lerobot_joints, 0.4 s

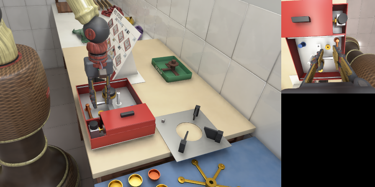R joints 28 8 38 102 0 32 -131, 452 -225 97, -1 1 -100, -98 -22 0, 36. Torso joints 250. Base. Camera 473 -925 632, 15 80 -58, 99 -15 5
{"j1.pos": 28.3, "j2.pos": 8.3, "j3.pos": 38.1, "j4.pos": 101.9, "j5.pos": 0.3, "j6.pos": 31.9, "j7.pos": -131.1, "grip.pos": 27, "t1.pos": 250.0, "forward.pos": 0.0, "left.pos": 0.0, "turn_left.pos": 0.0}

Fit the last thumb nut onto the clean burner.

{"j1.pos": 28.4, "j2.pos": 8.5, "j3.pos": 38.8, "j4.pos": 102.1, "j5.pos": 0.3, "j6.pos": 30.2, "j7.pos": -131.4, "grip.pos": 27, "t1.pos": 250.1, "forward.pos": -0.1, "left.pos": 0.0, "turn_left.pos": 0.0}
